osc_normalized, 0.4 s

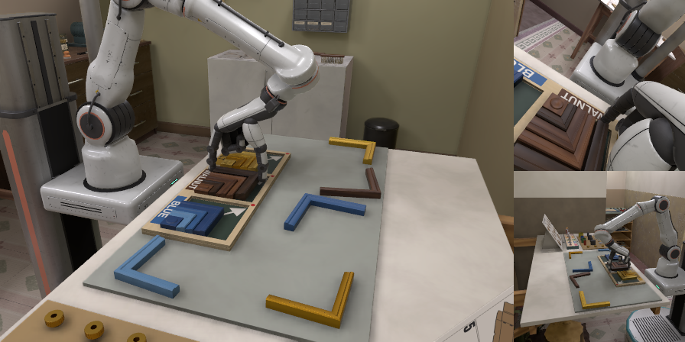R 434 -7 44, -2 -2 -100, -100 8 2, 80, tips 21 -2 177, 21 135 179, 9 64 89, -14 60 80, -31 60 73. Base. Camera 767 -878 472, -28 86 -42, 95 31 0

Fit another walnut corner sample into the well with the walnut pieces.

[-0.018, -0.023, -0.012, -0.005, 0.010, 0.000, 0.02, -0.004, -0.103, -0.008, -0.002, 0.102, -0.011, 0.000, 0.000, 0.000, 0.003, 0.007, -0.007, 0.000, 0.000, 0.000, 0.000, 0.000, 0.000]
